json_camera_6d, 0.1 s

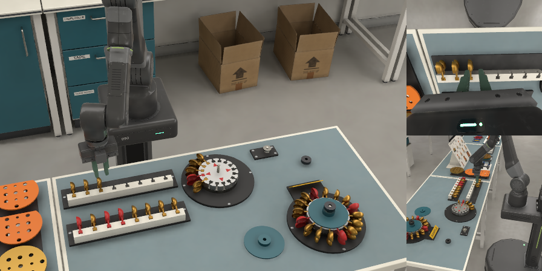R -321 115 1750, -2 76 65, 93 -22 28, 21. Base. Camera 1313, 3 -76 -65
{"arm": {"position": [-0.321, 0.115, 1.750], "rotation": [-0.357, -0.615, 0.703, 0.934, -0.219, 0.283], "gripper": 0.021}, "base": [0.000, 0.000, 0.000]}

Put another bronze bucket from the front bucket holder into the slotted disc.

{"arm": {"position": [-0.332, 0.137, 1.768], "rotation": [-0.298, -0.633, 0.714, 0.954, -0.171, 0.247], "gripper": 0.021}, "base": [0.000, 0.000, 0.000]}
